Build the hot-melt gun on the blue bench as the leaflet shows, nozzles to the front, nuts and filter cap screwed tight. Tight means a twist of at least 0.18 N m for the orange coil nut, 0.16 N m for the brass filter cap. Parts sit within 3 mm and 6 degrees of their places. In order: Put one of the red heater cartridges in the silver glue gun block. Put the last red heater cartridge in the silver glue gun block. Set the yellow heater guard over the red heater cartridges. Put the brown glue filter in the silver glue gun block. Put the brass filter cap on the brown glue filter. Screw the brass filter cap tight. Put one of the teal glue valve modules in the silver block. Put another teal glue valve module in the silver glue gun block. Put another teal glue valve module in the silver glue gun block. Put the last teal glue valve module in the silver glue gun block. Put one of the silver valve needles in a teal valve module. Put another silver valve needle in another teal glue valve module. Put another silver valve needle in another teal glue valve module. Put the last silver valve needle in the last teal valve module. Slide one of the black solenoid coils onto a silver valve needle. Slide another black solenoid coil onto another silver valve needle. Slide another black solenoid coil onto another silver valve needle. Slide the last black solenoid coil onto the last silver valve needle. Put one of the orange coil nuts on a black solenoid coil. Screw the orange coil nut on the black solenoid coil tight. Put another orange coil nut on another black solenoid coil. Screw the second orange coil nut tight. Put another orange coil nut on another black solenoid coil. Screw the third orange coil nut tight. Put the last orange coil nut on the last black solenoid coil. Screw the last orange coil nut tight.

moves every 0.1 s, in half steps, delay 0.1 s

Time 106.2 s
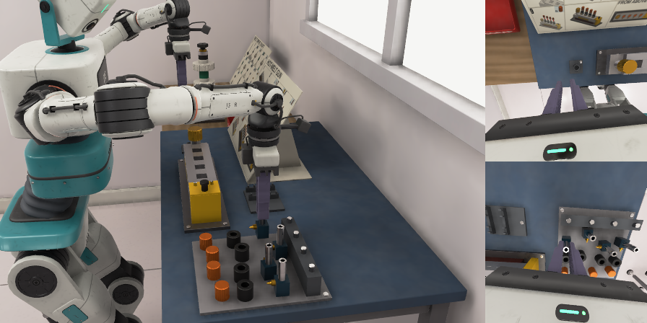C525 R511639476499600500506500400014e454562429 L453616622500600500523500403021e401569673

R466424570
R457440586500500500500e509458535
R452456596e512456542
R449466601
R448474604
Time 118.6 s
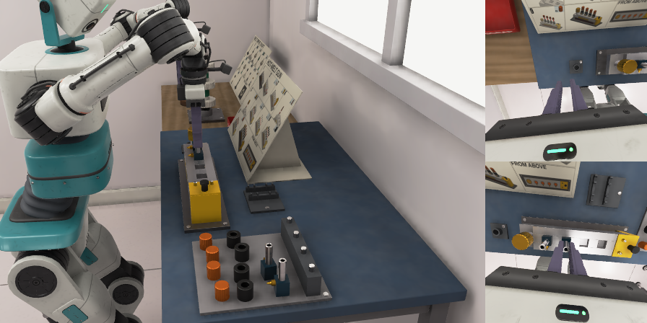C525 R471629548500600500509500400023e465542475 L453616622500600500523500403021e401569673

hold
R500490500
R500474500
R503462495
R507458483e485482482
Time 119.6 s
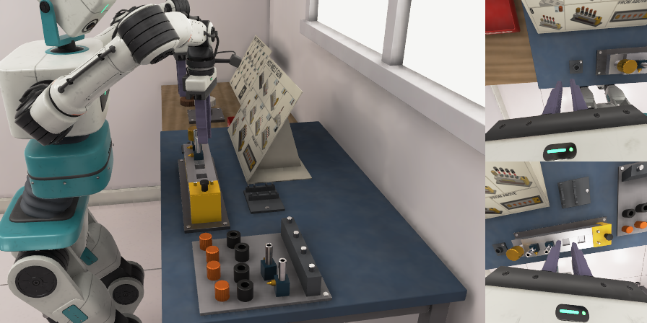C525 R478619530500600501477501403028e460539461 L453616622500600500523500403021e401569673

R546508386498550501500e468516418
R547512387498546501500e470524422
R547514387498544501500
R547514387498542501500e472542429
R547514387497542499500e475556432
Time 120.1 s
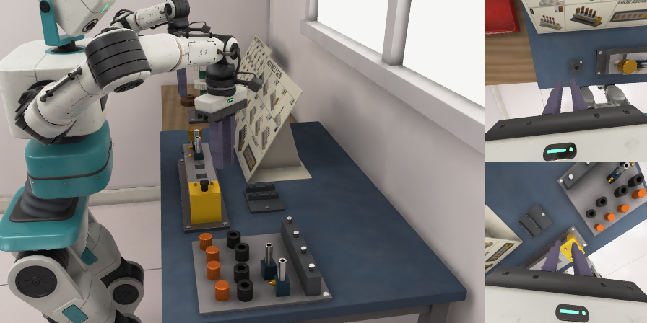C525 R491622499499600501436500423028e452544438 L453616622500600500523500403021e401569673

R546518386497544499500e474552441
R549520387497546499500e475548451
R547522387497546499500e479544461
R547522387497544499500
R546524392498534501500
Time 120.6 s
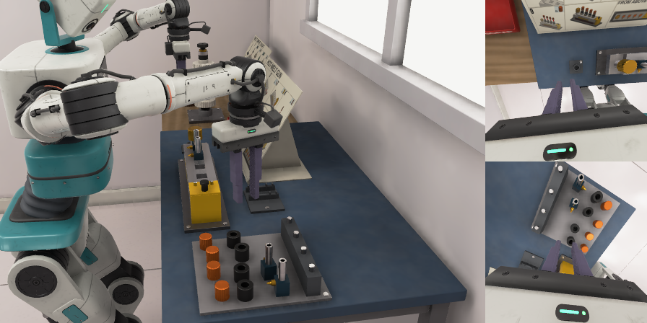C525 R503627467500600500409500458028e444559422 L453615622500600500523500403021e401569673

R546528396500516500500e492534484
R537528414
R523524444
R514514472
hold
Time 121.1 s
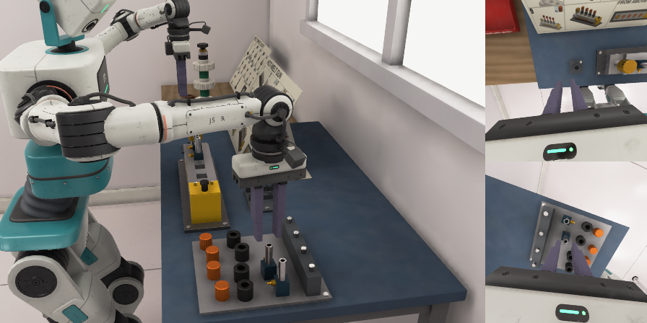C525 R512634445499600501405499469028e442566418 L453616622500600500523500403021e401569673

R504500499497500499500
hold
R501500502
hold
hold
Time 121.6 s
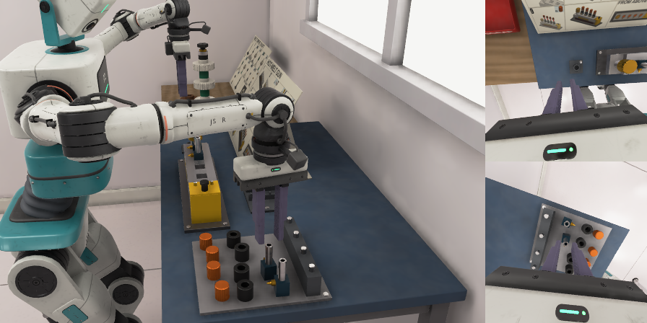C525 R513635444500600500405500468028e443566418 L453616622500600500523500403021e401569673

R501510502
R501520504
R501530502
R500536500
R500532500
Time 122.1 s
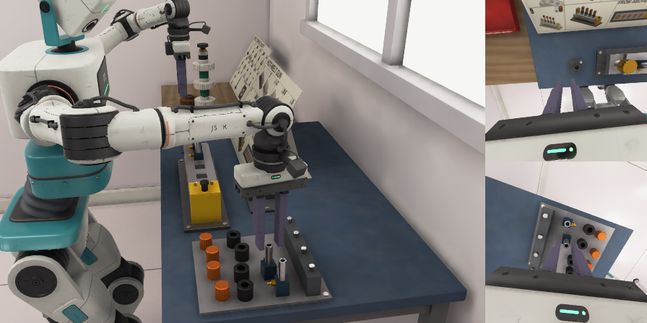C525 R513640445500600500405500468028e443567418 L453616622500600500523500403021e401569673

R498524501500500500472
R500514500
hold
hold
hold
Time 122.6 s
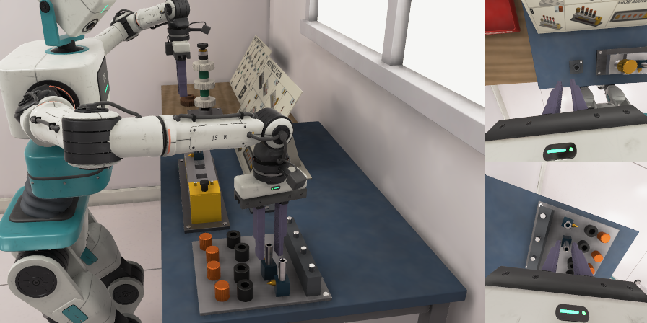C525 R513644445500600500405500468018e443569418 L453616622500600500523500403021e401569673

hold
R500496500
R499482503
R496464508500498500500
R487442530500486500500
R475426557500470500500e497474505
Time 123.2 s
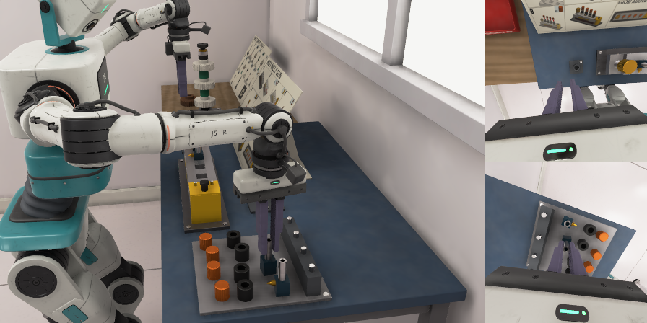C525 R512641445500600500405500468014e443568418 L453616622500600500523500403021e401569673

R463428580500454500500e501468510
R458438594500444500500e507468515
R455450599501444502500e515472520
R452458604501446502500e520468527
R451466607501448502500
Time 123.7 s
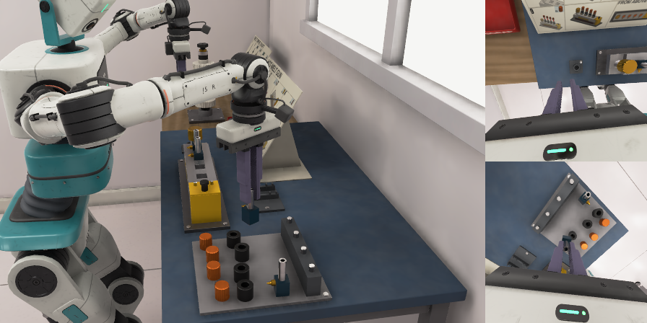C525 R503623467501600500428500431014e444561421 L453615622500600500523500403021e401569673

R452470609501450502500
R450476609501450502500
R450480609503450501500e532468551
R450486609503450501500e532466559
R451490611502448499500
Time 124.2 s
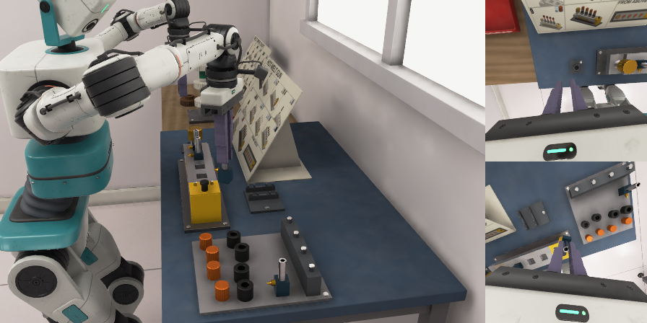C525 R489615497500600499469499405014e452552433 L453616622500600500523500403021e401569673

R451498611500442500500
R452506609501442502500
R456522601503462501500e532488578
R463538586503484501500
R477540550
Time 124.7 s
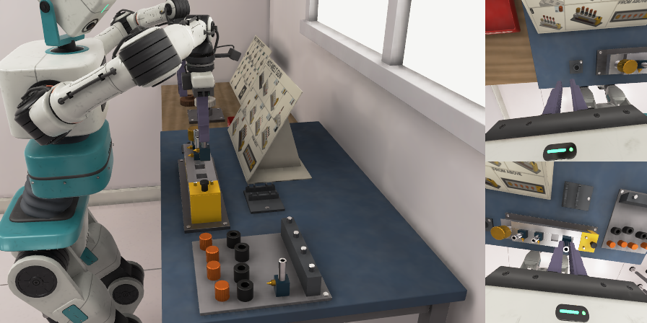C525 R476616527500600499517499401014e462546454 L453616622500600500523500403021e401569673

R494534519
R501520502
R500506500
hold
hold
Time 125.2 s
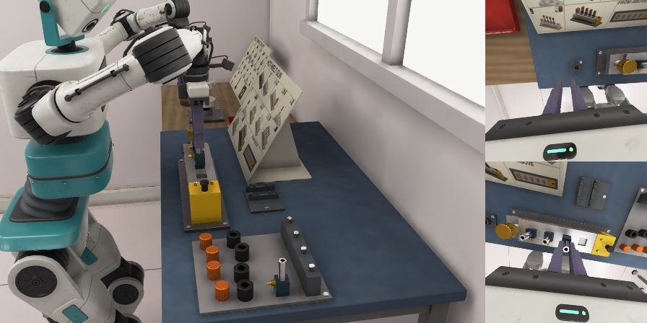C525 R472623534500600500519500402014e465547460 L453615622500600500523500403021e401569673

hold
R500504500500498500500
R500508500
R499510498
R499512498
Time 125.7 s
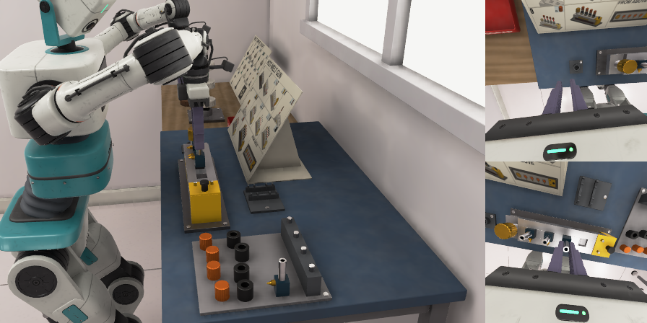C525 R472624534500600500520500402014e466548460 L453616622500600500523500403021e401569673

R500516500
R501518502
R500514500
R500510500
hold
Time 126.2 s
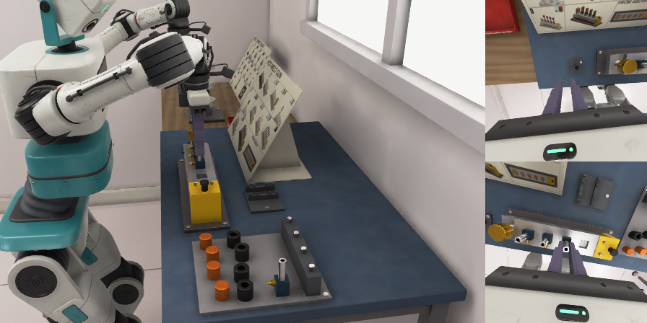C525 R472628534500600500520500402014e467550460 L453616622500600500523500403021e401569673

hold
R500502500500500500514
R500502500500500500510
hold
hold
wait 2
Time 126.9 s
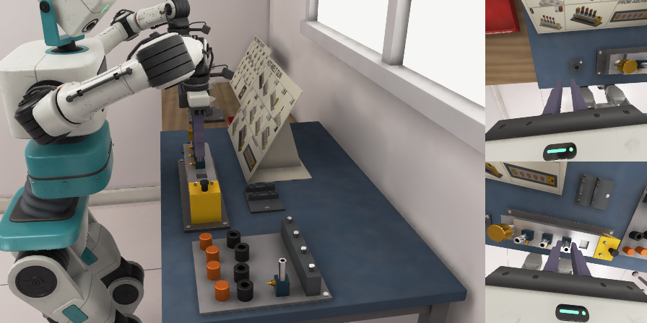C525 R473629534500600500520500402024e467550460 L453616622500600500523500403021e401569673

R500498500
R500482500
R501466497
R505460490e485480488
R511460475500500500504
R525472443
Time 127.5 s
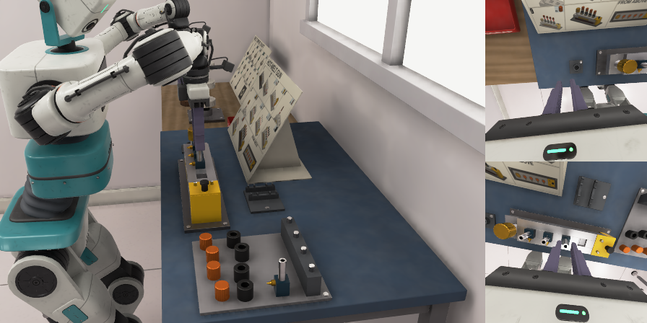C525 R473623533500600500520500402024e465547459 L453616622500600500523500403021e401569673

R541486413500502500500
R547498394
R549506389500502500500e464528417
R549510389498502501500
R550510391497502499500
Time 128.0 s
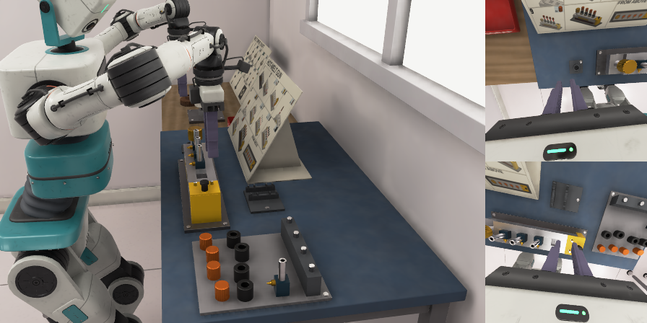C525 R484619509500600501518501402028e457552438 L453615622500600500523500403021e401569673

R549512389497502499500
R551514388
R552516390498502501500e465526459
R550518391e468520466
R550518391497502499500e474522473
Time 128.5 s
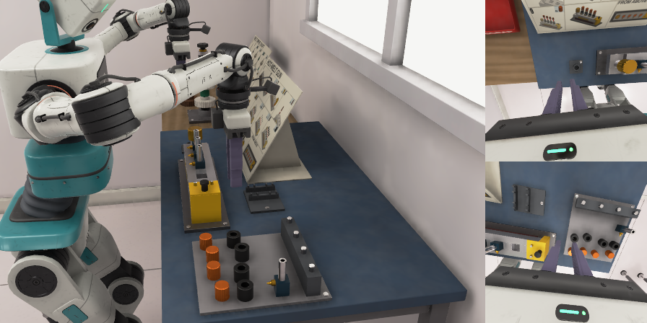C525 R497623478499600501517501401028e447562423 L453616622500600500523500403021e401569673

R552520390e480522479
R552522390497502499500e489518487
R551524393e496514493
R548526398497502499500e499510498
R544528405
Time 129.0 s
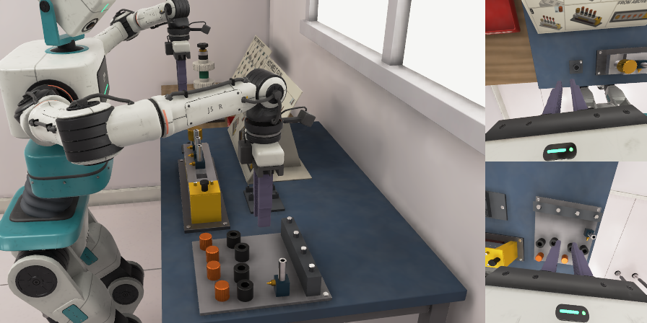C525 R511629448499600501515501401028e443567418 L453615622500600500523500403021e401569673

R534524432
R521520461
R511510484
hold
R503500501499500498500
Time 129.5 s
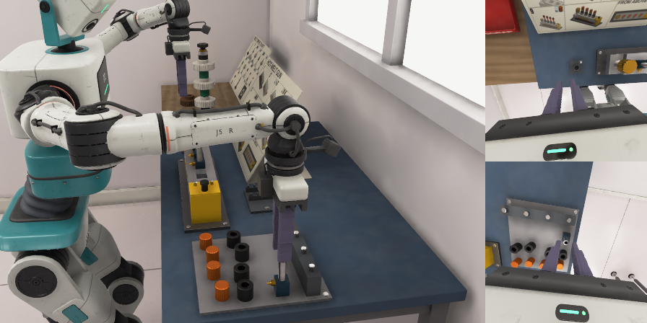C525 R518635432499600500515500401028e445570419 L453616622500600500523500403021e401569673

hold
hold
R503510501
R503520503
R501530504
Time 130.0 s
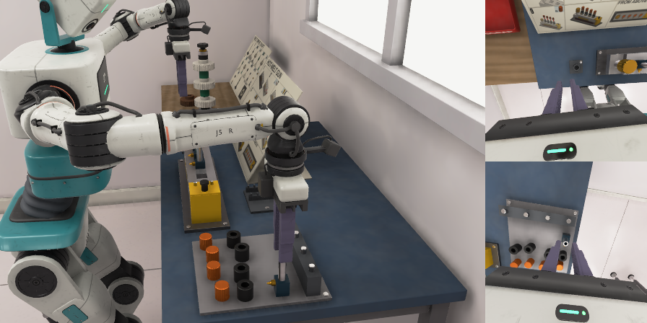C525 R518636432500600500515500401028e445570418 L453616622500600500523500403021e401569673

R501536502
R500532500
R500524500500500500472
R500512500
hold
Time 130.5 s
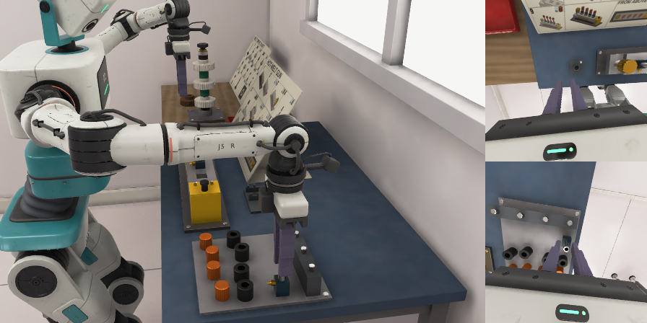C525 R519644432500600500515500401028e445573418 L453616622500600500523500403021e401569673

hold
R500500500
hold
R500498500
R497484503
R494466513
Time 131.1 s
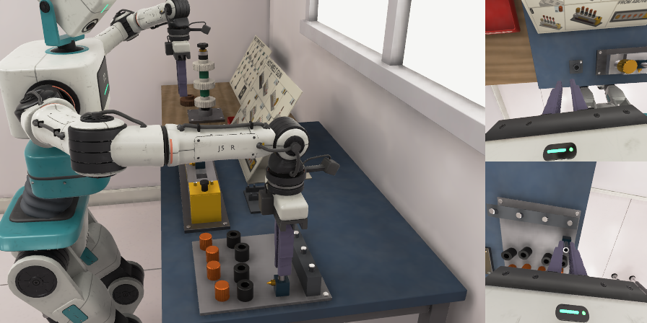C525 R519644432500600500515500401014e445573418 L453616622500600500523500403021e401569673

R481450538
R467438566e486474496
R457438586500498500500
R452444596
R451452599
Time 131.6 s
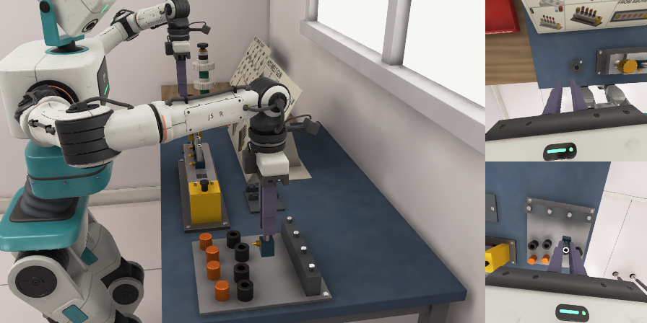C525 R511629448501600499515499401014e442568417 L453616622500600500523500403021e401569673

R447458602503498501500
R448462604e515472518
R447464606501498502500e519464525
R447468606e523462532
R447472606
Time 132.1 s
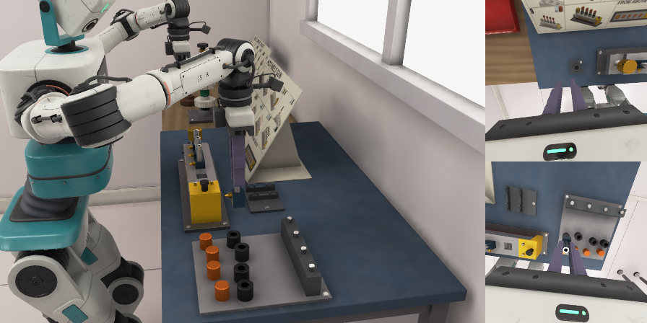C525 R496618477501600499517499401014e445561421 L453616622500600500523500403021e401569673

R447476608503498501500
R446482609
R444490611e535462560
R446502609501498502500e535464568
R452522596e534478565
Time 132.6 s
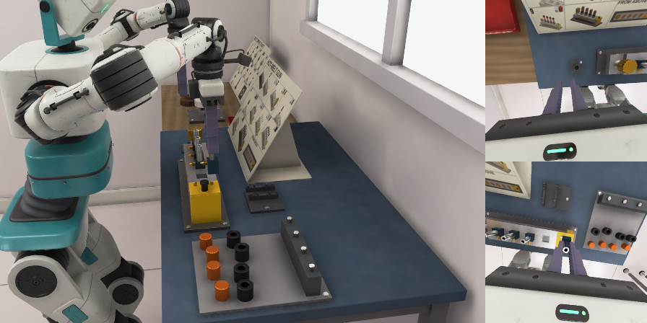C525 R482613506501600499518499402014e454551435 L453615622500600500523500403021e401569673

R461542580e531490555
R476544548
R491536518503500501500
R499522504
hold
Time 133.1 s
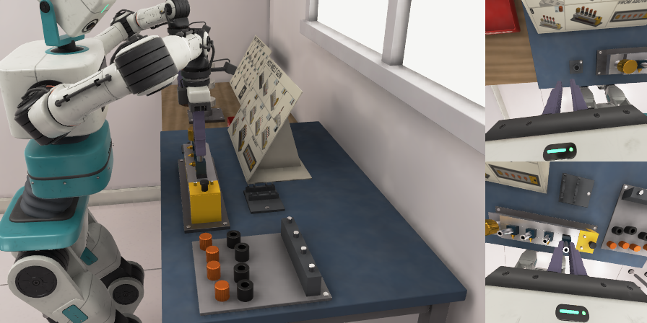C525 R474623520500600499518499402014e461549447 L453616622500600500523500403021e401569673

hold
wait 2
R502504499
R502508499
R502510499
R500510500
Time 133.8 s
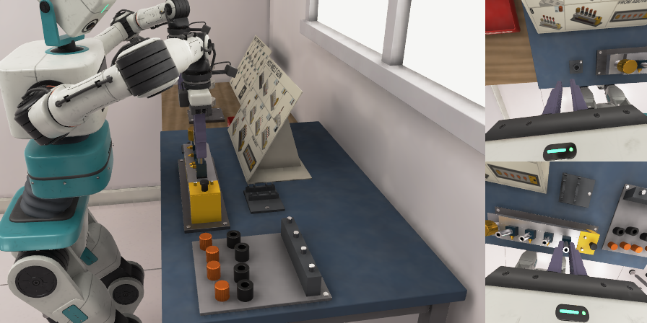C525 R475624520500600500518500402014e461550447 L453616622500600500523500403021e401569673

R501514502
R501518502
R500516500
R500510500
R500504500
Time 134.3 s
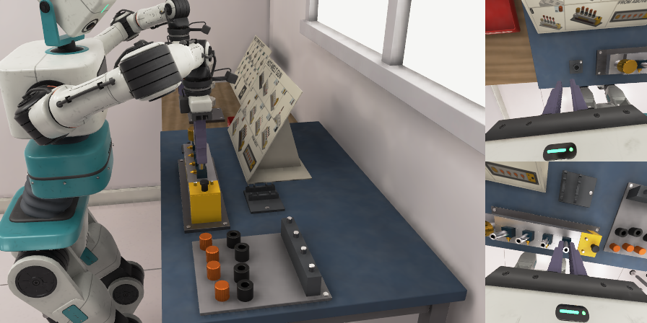C525 R475628520500600500519500402014e462551447 L453616622500600500523500403021e401569673

hold
hold
R500502500500500500515
R500502500500500500510
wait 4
R500492500
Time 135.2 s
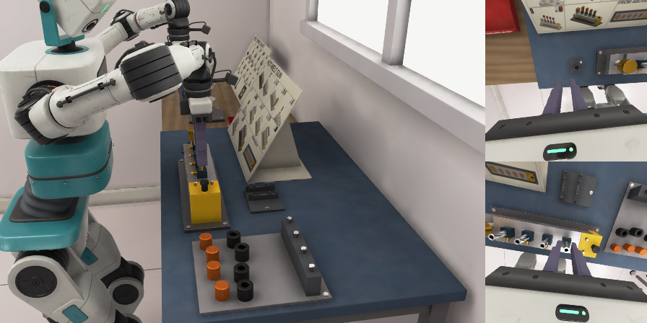C525 R475629520500600500518500402024e462552447 L453616622500600500523500403021e401569673

R500476500
R507460496
R516450486
R538458468e485492480
R564484445500502500500e485508469
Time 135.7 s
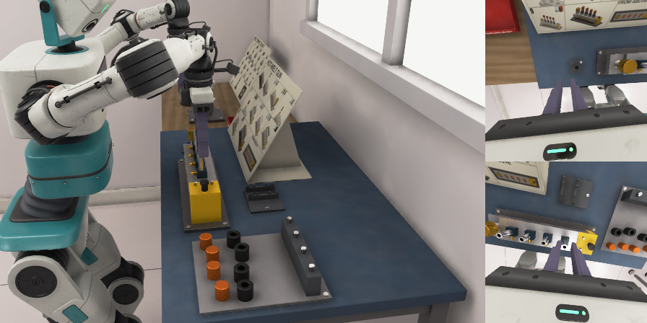C525 R477621519500600500518500402024e461550446 L453616622500600500523500403021e401569673

R582506431e491524465
R587520427500502500500e494530468
R587530427e498532475
R587536427499502498500e501530483
R587540427497504499500e503526489
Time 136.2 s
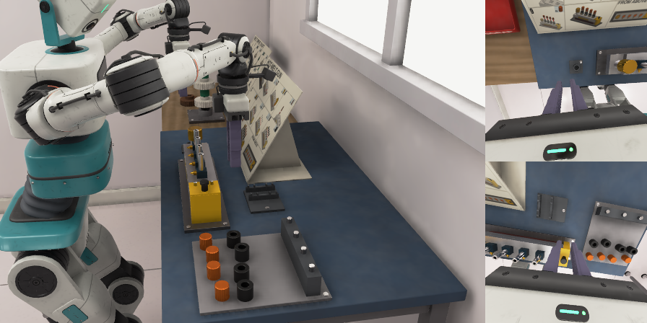C525 R498622501500600501517501401024e458556437 L453616622500600500523500403021e401569673

R586542429e509528497
R583546432499502498500e513528502
R578550436e515528508
R563546449e514524510
R539536470
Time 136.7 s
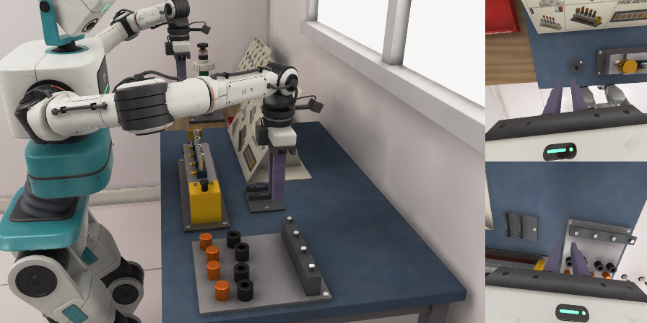C525 R521634481499600501515501401024e461564437 L453616622500600500523500403021e401569673

R519522487
R507510496
hold
hold
hold
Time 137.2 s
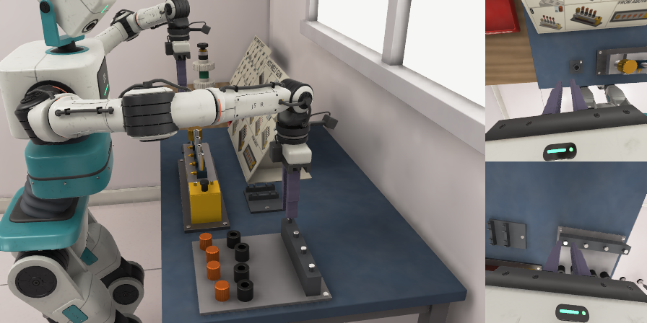C525 R526640477500600500515500401024e462566438 L453616622500600500523500403021e401569673

hold
R501512502
R501522504
R501528502
R501526502500500500476
R500516500
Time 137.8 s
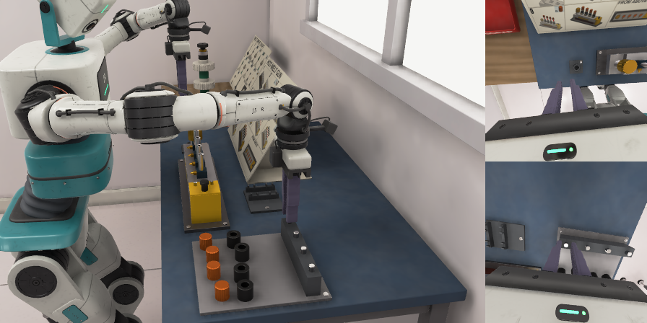C525 R526644477500600500515500401024e463568438 L453616622500600500523500403021e401569673

hold
hold
R500500500
hold
R500498500
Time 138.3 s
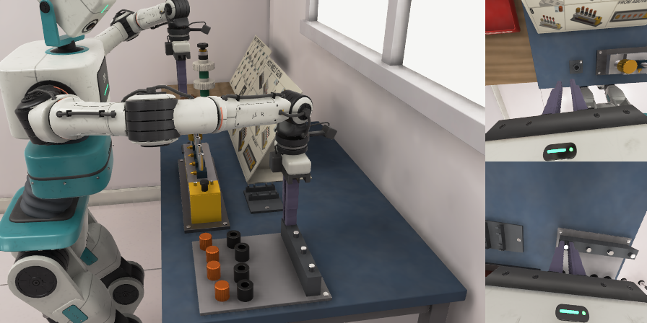C525 R526646477500600500515500401011e463569438 L453616622500600500523500403021e401569673

R500482500
R500464500
R500450500
R497442505e495472504
R482446527
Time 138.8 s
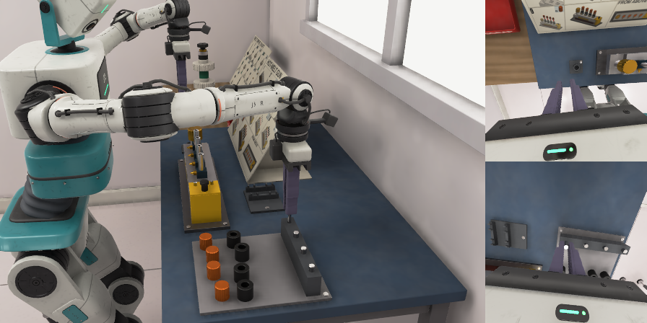C525 R526637477500600500515500401011e462567438 L453616622500600500523500403021e401569673

R463454552
R447458576
R438456592e501466521
R433458596
R431462597
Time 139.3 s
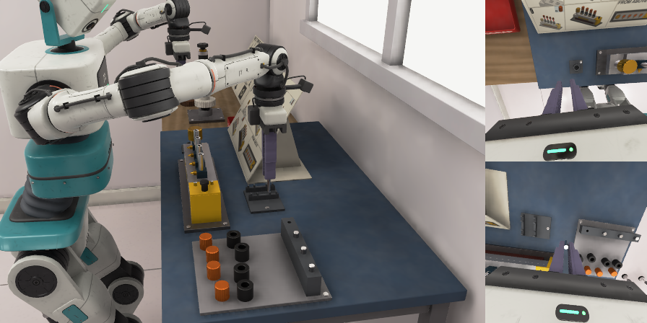C525 R514624496501600500515499401011e462558441 L453616622500600500523500403021e401569673

R431464597
R432464599e510466549
R432466600e508462556
R432470599e508466563
R432470599e506470568
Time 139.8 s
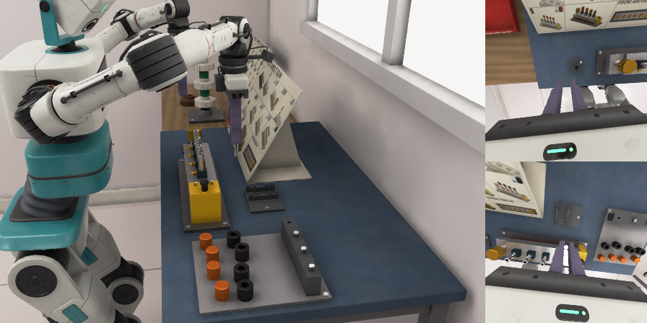C525 R495614524501600499515499401011e464549453 L453615622500600500523500403021e401569673

R432472599e504470575
R430474601e499470580
R432478601e496474583
R436488593e493480580
R443498582
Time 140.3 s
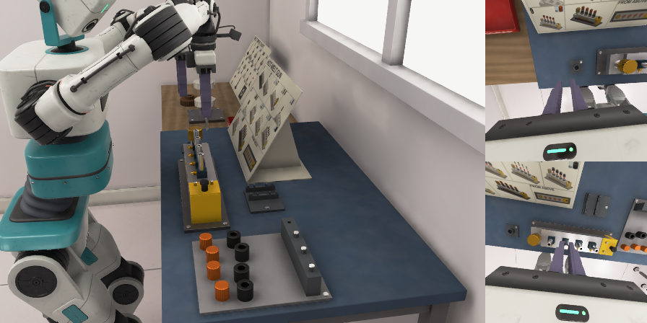C525 R475607551500600499515499401011e464541475 L453616622500600500523500403021e401569673

R465510552
R484520522
R496516506
hold
hold
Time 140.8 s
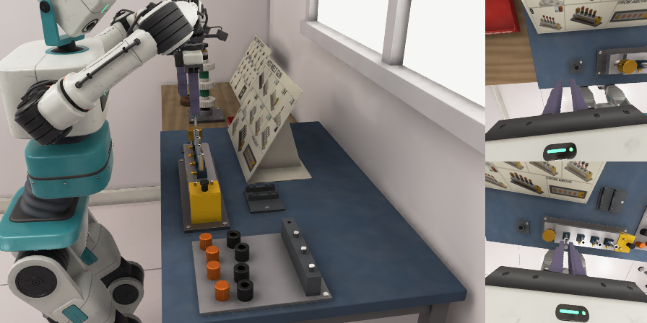C525 R469610561500600500514500401011e464540487 L453616622500600500523500403021e401569673

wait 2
R502506499
R500510500
R500514500
R500518500
R500526500
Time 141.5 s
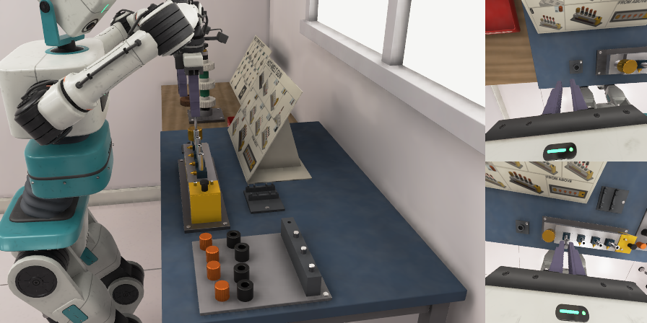C525 R469612561500600500515500401011e464541486 L453616622500600500523500403021e401569673

R500532500
R500534500
R500532500
R500524500e503504501
R500514500
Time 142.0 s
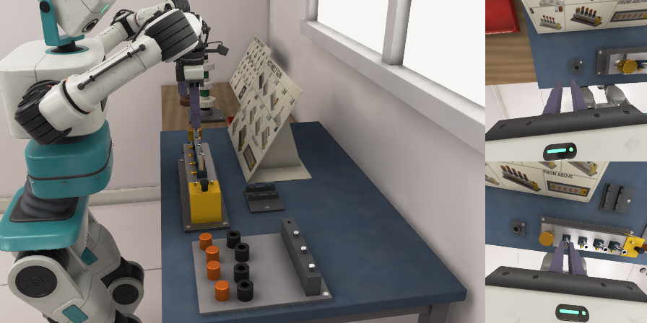C525 R469620561500600500515500401011e467544487 L453616622500600500523500403021e401569673

R500506500
hold
hold
R500500500
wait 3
R500500500500500500514
R500500500500500500510
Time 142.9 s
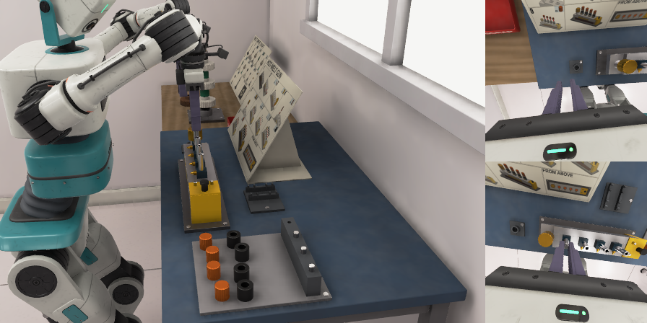C525 R469622561500600500515500401011e467544487 L453616622500600500523500403021e401569673

hold
hold
hold
hold
R500494500
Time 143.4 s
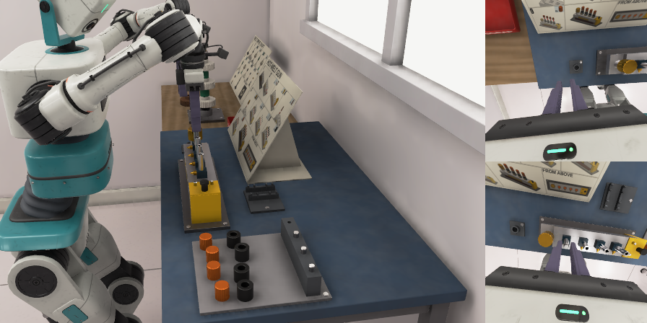C525 R469622561500600500515500401021e467544487 L453616622500600500523500403021e401569673

R500482500
R507472489
R522470465500500500504
R538476437
R552490415e501504420
